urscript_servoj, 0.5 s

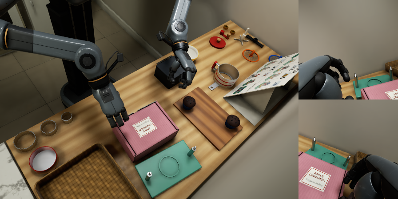R joints 18 84 -30 120 46 -58 79, 577 -353 170, 9 19 -98, 90 -43 0, 26, tips 17 26 123, 26 69 124, 6 69 125, -14 68 121. L joints 73 39 -90 89 1 -25 125, 656 -119 179, 19 -58 -79, -92 18 -35, 16, tips 17 -24 107, 26 -69 109, 6 -44 75, -13 -41 67. Torso joints 726. Base. Camera 820 -635 819, -26 51 -82, 78 62 13
servoj([0.3090, 1.4674, -0.5153, 2.0880, 0.8105, -1.0127, 1.3805]) # right
rq_move(186) # right
set_thumb([0.017, 0.026, 0.123]) # right
set_index([0.026, 0.069, 0.124]) # right
set_middle([0.006, 0.069, 0.125]) # right
set_ring([-0.014, 0.068, 0.121]) # right
servoj([1.2725, 0.6739, -1.5758, 1.5465, 0.0187, -0.4387, 2.1760]) # left
rq_move(212) # left
set_thumb([0.017, -0.024, 0.107]) # left
set_index([0.026, -0.069, 0.109]) # left
set_middle([0.006, -0.044, 0.075]) # left
set_ring([-0.013, -0.041, 0.067]) # left
set_torso([0.726])
set_base([0.000, 0.000, 0.0000])

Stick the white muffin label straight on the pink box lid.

servoj([0.7987, 1.0128, -0.8199, 1.6566, 0.8870, -1.3476, 1.0532]) # right
set_thumb([0.017, 0.025, 0.123]) # right
set_index([0.026, 0.068, 0.124]) # right
set_ring([-0.015, 0.068, 0.121]) # right
servoj([1.2741, 0.6755, -1.5763, 1.5530, 0.0181, -0.4434, 2.1760]) # left
set_ring([-0.013, -0.041, 0.066]) # left
set_base([0.000, 0.000, 0.0015])
